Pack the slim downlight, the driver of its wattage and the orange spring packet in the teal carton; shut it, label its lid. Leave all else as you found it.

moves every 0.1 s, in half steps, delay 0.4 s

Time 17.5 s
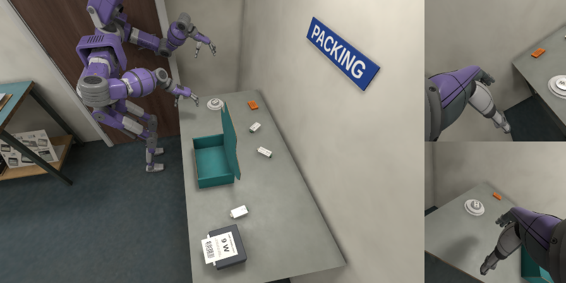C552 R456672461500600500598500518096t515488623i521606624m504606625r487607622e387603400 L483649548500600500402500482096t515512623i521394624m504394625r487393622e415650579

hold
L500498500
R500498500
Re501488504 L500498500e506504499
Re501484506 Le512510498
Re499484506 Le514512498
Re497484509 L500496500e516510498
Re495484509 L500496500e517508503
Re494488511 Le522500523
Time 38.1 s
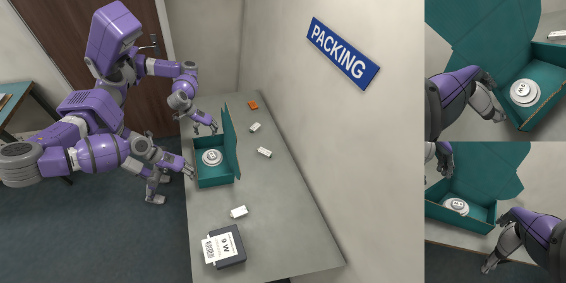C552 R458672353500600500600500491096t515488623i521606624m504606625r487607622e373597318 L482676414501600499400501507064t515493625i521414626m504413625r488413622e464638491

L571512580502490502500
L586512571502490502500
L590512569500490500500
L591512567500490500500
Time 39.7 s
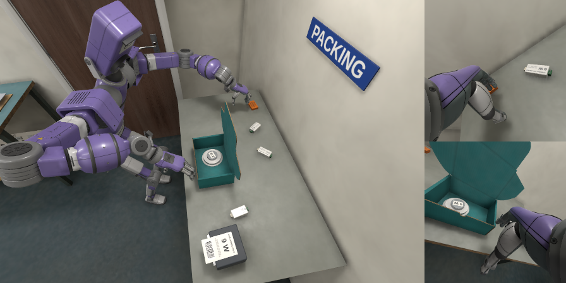C552 R458672353500600500600500490096t515488623i521606624m504606625r487607622e373597318 L539685476499600499402499479064t515493625i521414626m504413625r488413622e456639519

L545504527500496498500
L525502514
L509500503502498498500
hold
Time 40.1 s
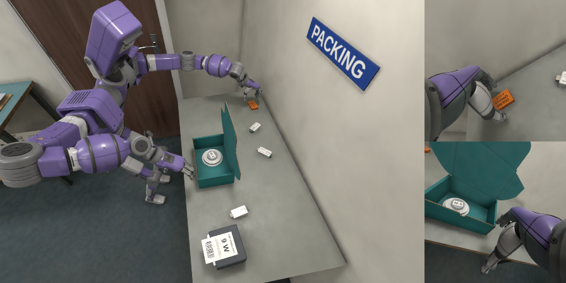C552 R458672353500600500600500490096t515488623i521606624m504606625r487607622e373597318 L554687487499600499403499474064t515493625i521414626m504413625r488413622e460638512

hold
L500520500t500498500i500502500m500503500r500502500
L500542500i500501500m500501500r500503500
L500558500t501492500i499504500m500502500
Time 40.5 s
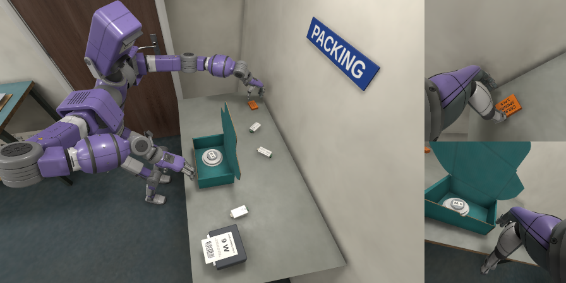C552 R458672353500600500600500490096t515488623i521606624m504606625r487607622e373597318 L558687490500600500404500473064t515493625i521414626m504413625r488413622e462637505

L500562500500498500500t500501500i499500500
L500554500t500495500i500504500m500503500
L500540500t500502500i501500500m500501500
L500520500
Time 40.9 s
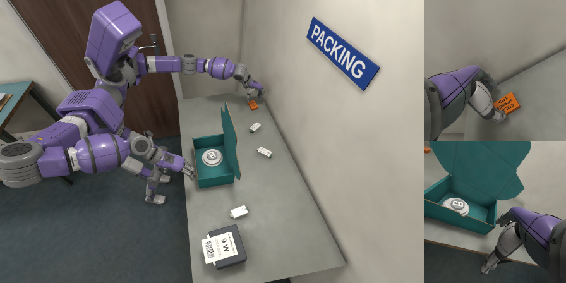C552 R458672353500600500600500490096t515488623i521606624m504606625r487607622e373597318 L558694490500600500404500473060t515490625i521416626m504415625r488416622e462640503

L500508500i500499500
hold
Lt500498500i500503500m500503500r500503500
Lt500492500i500508500m500509500r500508500
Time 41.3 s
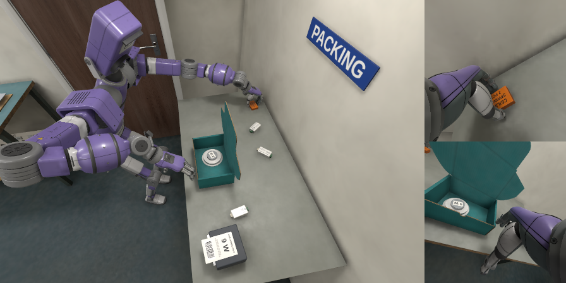C552 R458672353500600500600500490096t515488623i521606624m504606625r487607622e373597318 L558703490500600500404500472057t515489625i521417626m504417625r488416622e462644500

Lt500489500i500512500m500512500r500512500
Lt500489500i500512500m500512500r500512500
Lt500489500m500510500
Lt500497499i500502499m500500499r500501499
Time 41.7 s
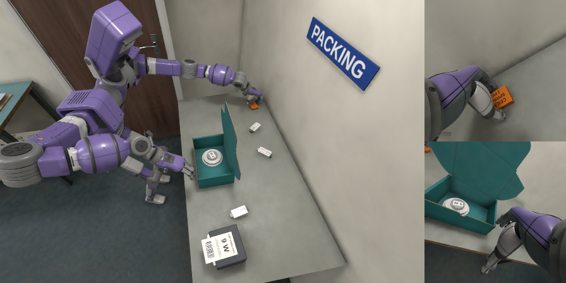C552 R458672353500600500600500490096t515488623i521606624m504606625r487607622e373597318 L558703490500600500404500472056t515489625i521418626m504418625r488418622e462644500

Lt500489498i499503499m500500499r500502499
Lt501483496i499507498m500501498
Lm500503498r500501500
Lt500482496i500511498m500506499r500502500
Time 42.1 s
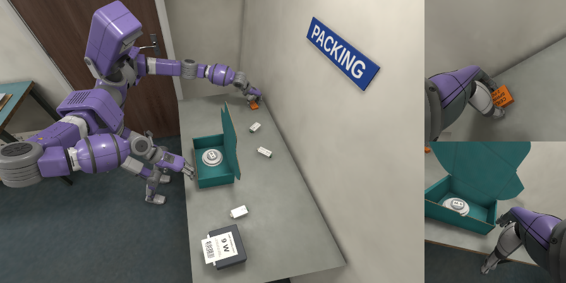C552 R458672353500600500600500490096t515488623i521606624m504606625r487607622e373597318 L558703490500600500404500472040t515483625i521428626m504428626r487429622e462644500

Lt500483497
hold
hold
L500476500
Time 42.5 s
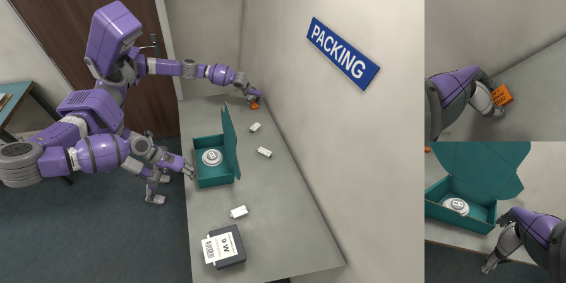C552 R458672353500600500600500490096t515488623i521606624m504606625r487607622e373597318 L558703490500600500404500472039t516481624i521427626m504427625r487428622e462644500

L498450500
L484424502500504500500
L464416502500508500500e479468584
L434428506500514500500t499483496r501503499e466474609
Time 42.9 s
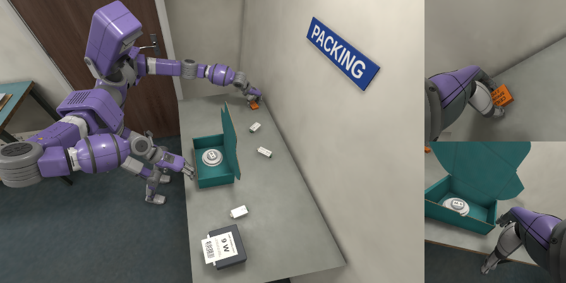C552 R458672353500600500600500490096t515488623i521606624m504606625r487607622e373597318 L558702490500600500404500472038t516481625i521428626m504428626r487428622e462643501

L410454508498518502500e451486613
L392468509498522502500e437494615
L392470509498522502500e437492599
L388470509500524502500e433488589
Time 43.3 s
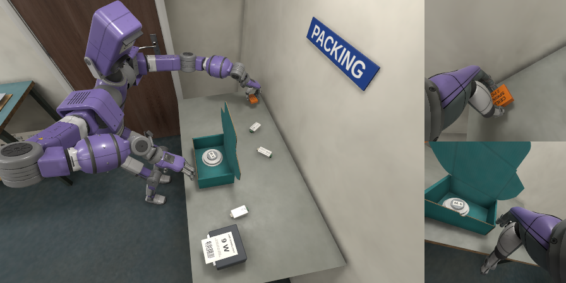C552 R458672353500600500600500491096t515488623i521606624m504606625r487607622e373597318 L551686490501600501403501477038t516481625i521428626m504428626r487428622e458638516

L392470507500524502500
L392470507500524502500
L398472508499522504500
L418478507499516504500r500502500
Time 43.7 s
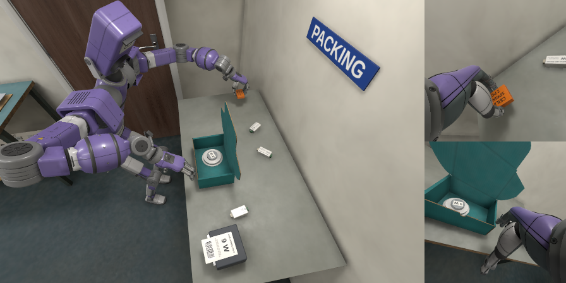C552 R458672353500600500600500491096t515488623i521606624m504606625r487607622e373597318 L530679492501600500400501492038t515481624i521428626m504428626r488428622e445636537

L442484505498512502500
L470494501
hold
L498500498
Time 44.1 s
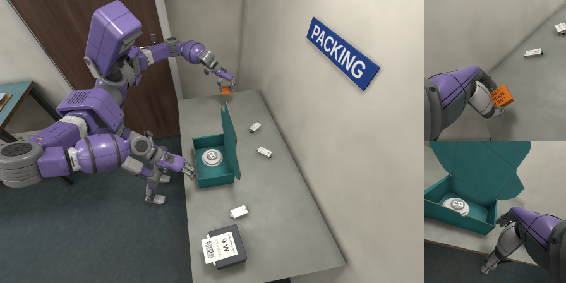C552 R458672353500600500600500491096t515488623i521606624m504606625r487607622e373597318 L511674494501600500400501505038t515481624i521428626m504428626r488428622e435634547

hold
hold
B500499501
B499496502
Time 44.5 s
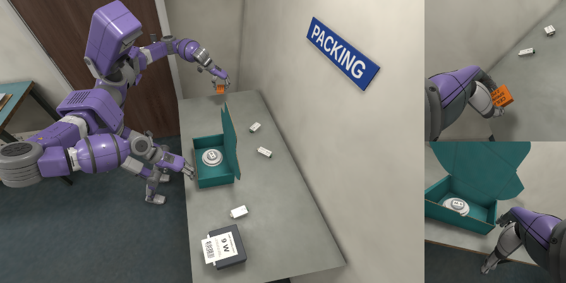C552 R458672353500600500600500490096t515488623i521606624m504606625r487607622e373597318 L506673494500600500400500509038t515481624i521428626m504428626r488428622e430633551

L500500500 B499492503
B499488504
B499485505
B498481506
B498478508
